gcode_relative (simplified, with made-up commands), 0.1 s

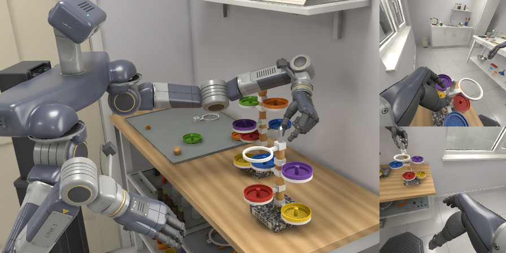R 322 -292 1072, -13 48 -87, 99 12 -9, 96, tips 15 -12 123, 21 106 124, 4 106 125, -13 107 122, -28 104 102. L 599 126 1123, -50 -42 -76, -63 78 -2, 14, tips 16 -26 124, 15 -66 126, 7 -45 63, -10 -42 56, -22 -41 51. Base. Camera 616 -1055 1631, -23 90 -37, 97 22 -7

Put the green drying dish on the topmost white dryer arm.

T2 G91 G1 X-11.3 Y10.9 Z2.5 A1.2 B-1.1 C2.8 S17.0
T2 M100 (thumb) -0.5 -1.5 0.0
T2 M100 (index) 0.1 1.4 0.0
T2 M100 (middle) -0.5 0.5 2.7
T2 M100 (ring) 0.0 1.2 1.7
T2 M100 (little) 0.5 1.1 1.6
